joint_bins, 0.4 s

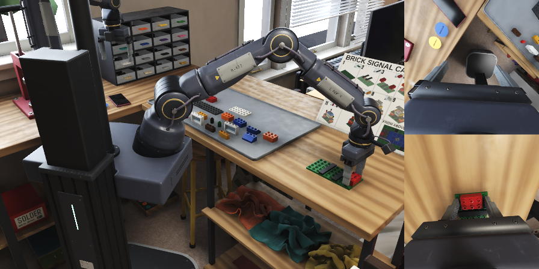R joints 65 46 -26 63 18 56 35, 168 -745 24, 0 1 -100, -83 56 1, 60. L joints -20 17 -9 98 -18 71 19, 433 186 269, 0 0 -100, 0 -100 0, 110. Torso joints 529. Base. Camera -863 -585 700, 84 27 -48, 29 -96 -3

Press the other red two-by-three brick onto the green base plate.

110 109 123 150 121 124 134 140 128 128 128 128 128 128 128 255 128 128 128 128
